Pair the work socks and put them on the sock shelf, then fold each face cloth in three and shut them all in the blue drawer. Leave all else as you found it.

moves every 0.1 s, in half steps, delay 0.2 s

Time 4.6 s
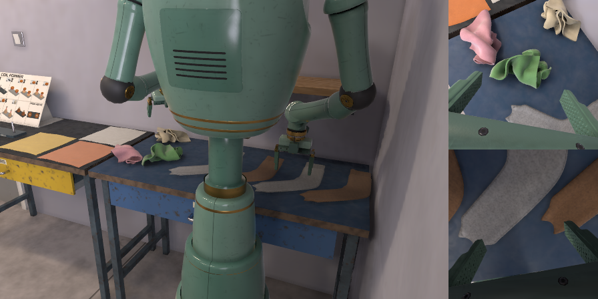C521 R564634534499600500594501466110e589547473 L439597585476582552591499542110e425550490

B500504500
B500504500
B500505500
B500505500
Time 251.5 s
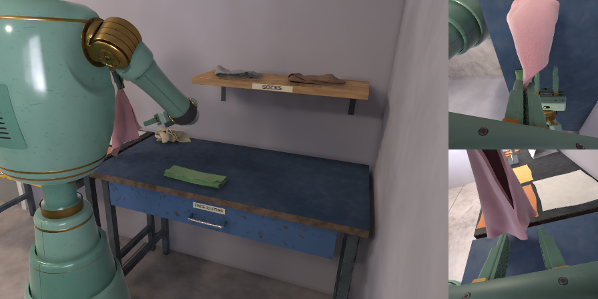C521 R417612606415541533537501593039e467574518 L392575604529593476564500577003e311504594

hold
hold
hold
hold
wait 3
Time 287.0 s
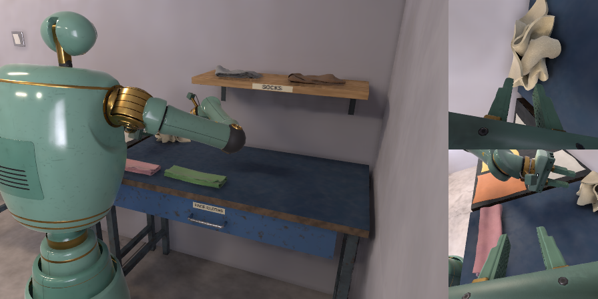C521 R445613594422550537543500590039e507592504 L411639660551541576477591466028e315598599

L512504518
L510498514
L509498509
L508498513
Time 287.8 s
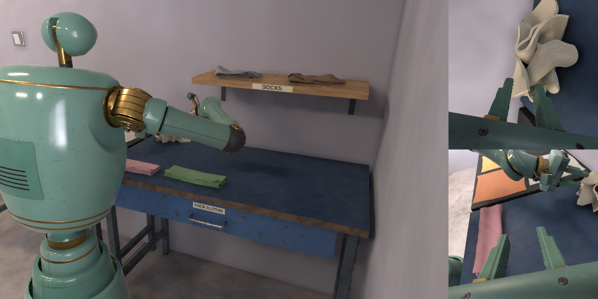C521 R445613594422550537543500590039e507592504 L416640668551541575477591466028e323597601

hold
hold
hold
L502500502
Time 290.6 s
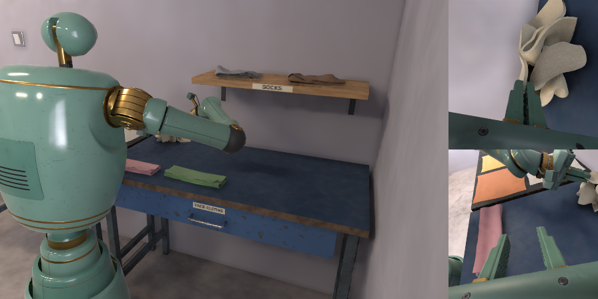C521 R445613594422550537543500590039e507593504 L417637670551541575477591466003e325595601

L494472473487494508500
L495472467484494512500e498462514
L495474467482494514500
L494476471480494513500
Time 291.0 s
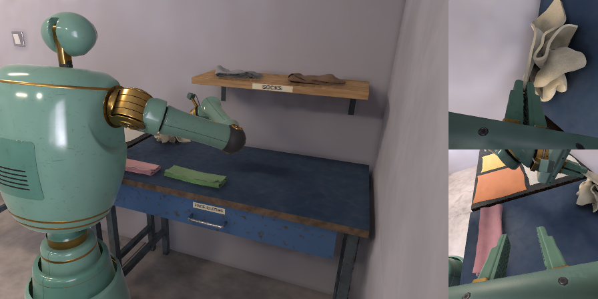C521 R445613594422550537543500590039e507593504 L416632665547548574474588460003e322592603

L492476471480494511500
L493476467480494511500
L493476463480494511500
L495474463482494512500
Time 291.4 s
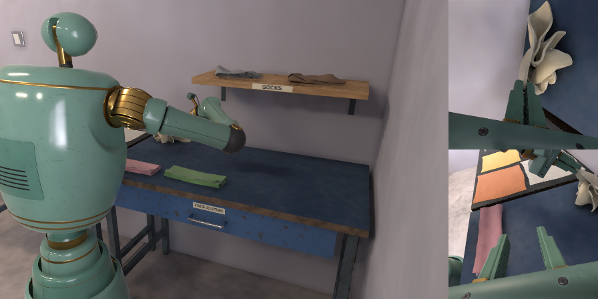C521 R445613594422550537543500590039e507593504 L415627658539562568469579446003e322584605

L493474463480492511500
L491474462480492511500
L493476465482494510500
L495486477489496506500
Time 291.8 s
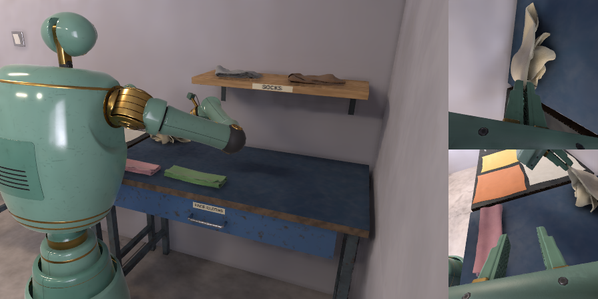C521 R445613594422550537543500590039e507593504 L413621650531574560466568434003e324578606

hold
hold
hold
L500498498
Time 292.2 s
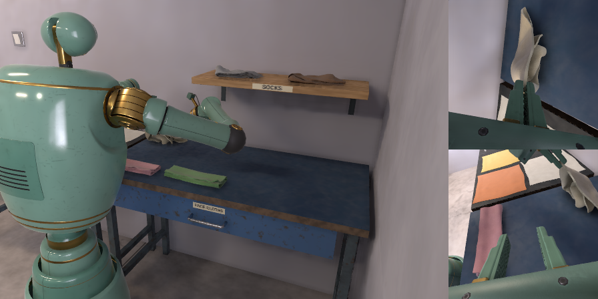C521 R445613594422550537543500590039e507593504 L412619646526579556465562429003e326575607

hold
R500500500
L502494500
R498500498e496496499 L502490498e503494496
R498500498e494492497 L500484498e501492494
Re492488497 L498480498e499490492
R500502500e492488497 L498480500e499486492
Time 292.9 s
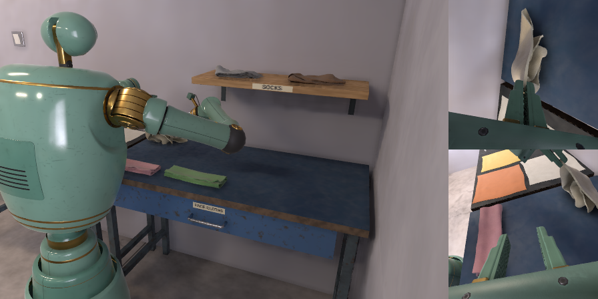C521 R445613594422550537543500590039e507592504 L413618646526579556465562429003e326574607

Re490486497 L500472500e499480492
Re488484496 L500470498e501478490
Re486480496 L498466498e502474488
Re486478496 L498462498e500470488
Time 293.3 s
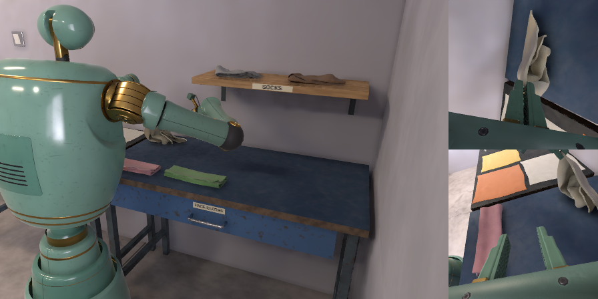C521 R445614594422550537543500590039e505590503 L413613646527578556465562429003e326571605

Re484478496 L500462498e502466488
Re484478496 L500460500e502466488
Re484478498 L500458500e502466488
Re484478498 L498456498e502466488
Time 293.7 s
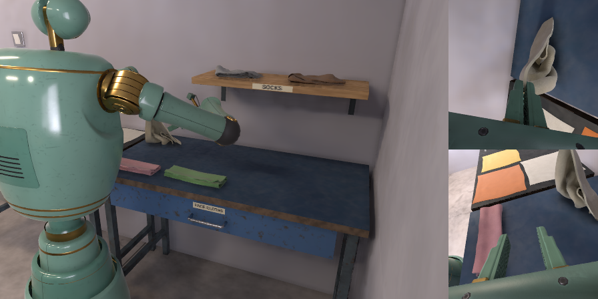C521 R445614594422550537543500590039e502585503 L413605646527579556465562429003e327564602

Re484476498 L498454500e502464488
Re482476499 L500456498e502464488
Re482476499 L500458498e502464488
Re482476499 L500458500e502464488
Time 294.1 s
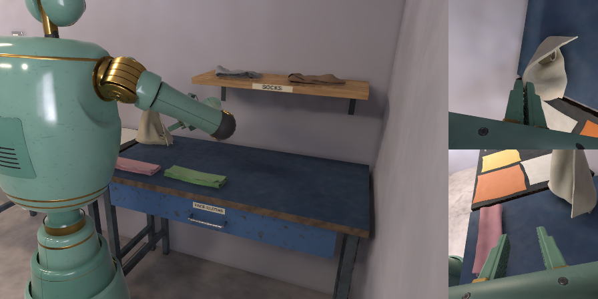C521 R445614594422550537543500590039e498580502 L412595646526579556465562429003e327556600

Re482476499 L500460500e501464490
Re482476501 L498460500e501466490
Re482474501 L500462498e501468490
R498498498e481474503 L500466498e503468490
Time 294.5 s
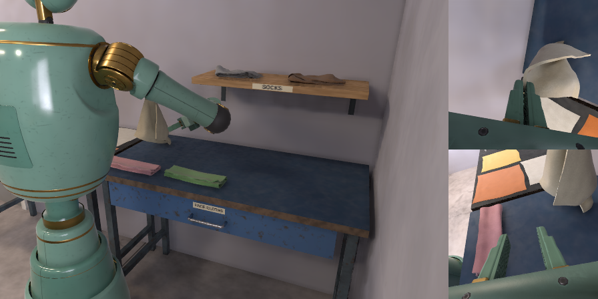C521 R445614594422550537543500590039e494575503 L413586646526579556465562429003e328548597

Re481474503 L500470498e501470490
Re483480504 L500472500e501476492
R500498500e488484502 L498478500e501484494
Re490488503 L498482500e501488494
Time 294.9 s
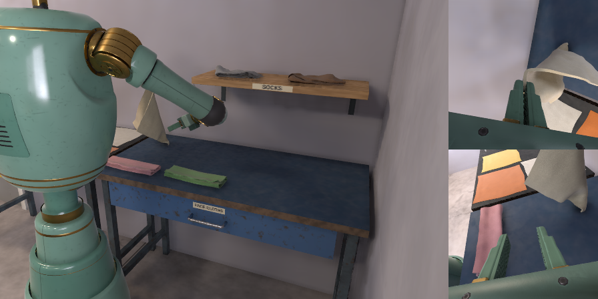C521 R445614594422550537543500590039e490569503 L413579646526579556465562429003e329541595

L500484500e503490496
L500488498e503498496
Le503504496
hold
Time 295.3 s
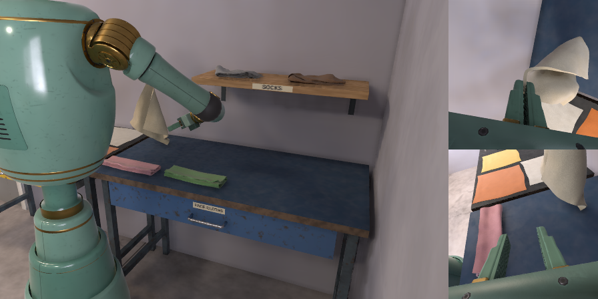C521 R445613594422550537543500590039e487566504 L413575646526579556465562429003e329538594

hold
hold
hold
hold
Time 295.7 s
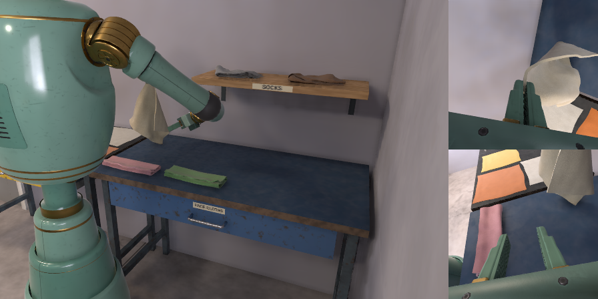C521 R445614594422550537543500590039e487566504 L413574646526579556466562429003e329539593

hold
hold
hold
hold
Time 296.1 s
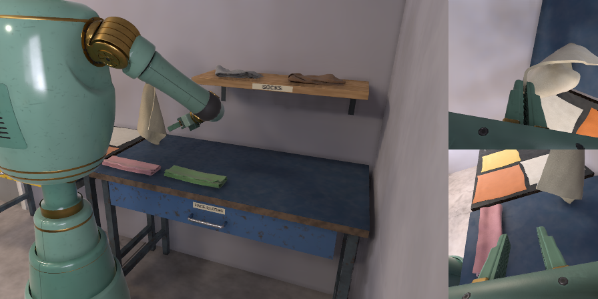C521 R445613594422550537543500590039e487566504 L413574646526579556465562429003e329539593

hold
hold
hold
hold
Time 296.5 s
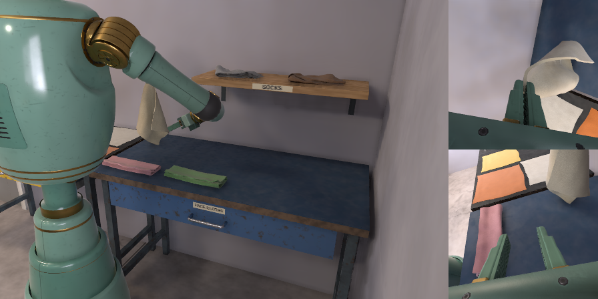C521 R445613594422550537543500590039e487566504 L413574646526579556465562429003e329539593

hold
hold
hold
hold
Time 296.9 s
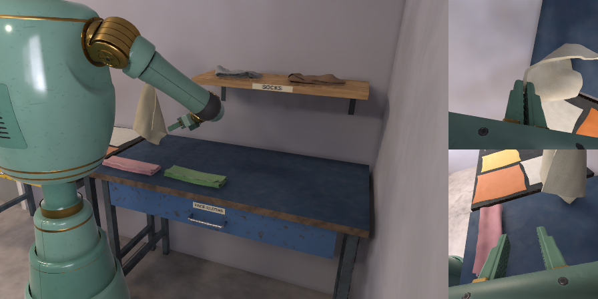C521 R445613594422550537543500590039e487566504 L413574646526579556465562429003e329539593

hold
hold
hold
hold
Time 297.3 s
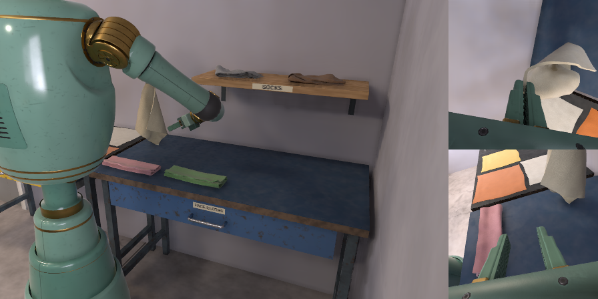C521 R445613594422550537543500590039e487566504 L413574646526579556465562429003e329539593

hold
hold
hold
hold
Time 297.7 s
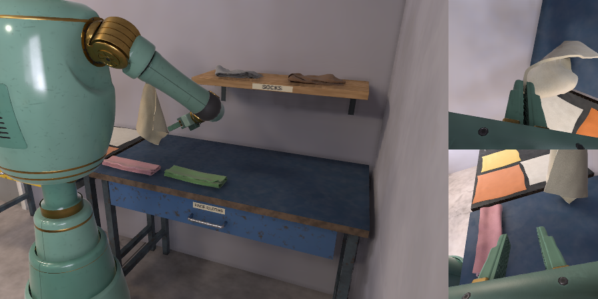C521 R445613594422550537543500590039e487566504 L413574646526579556465562429003e329539593

hold
hold
hold
hold
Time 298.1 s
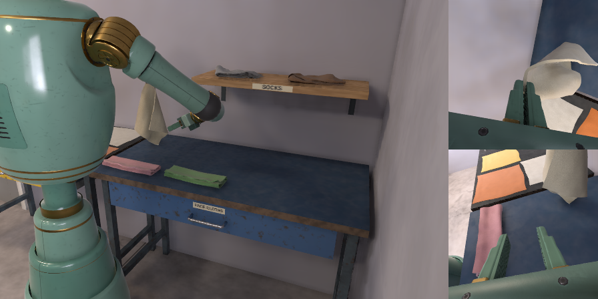C521 R445613594422550537543500590039e487566504 L413574646526579556465562429003e329539593

hold
hold
hold
hold
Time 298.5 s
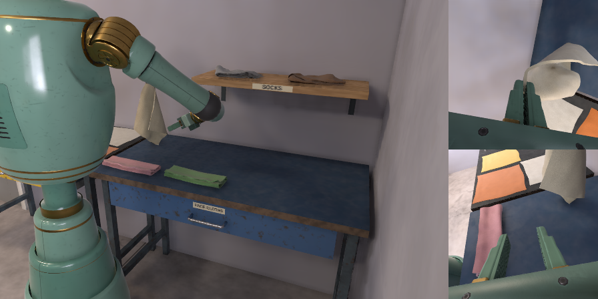C521 R445613594422550537543500590039e487566504 L413574646526579556465562429003e329539593

hold
hold
hold
hold
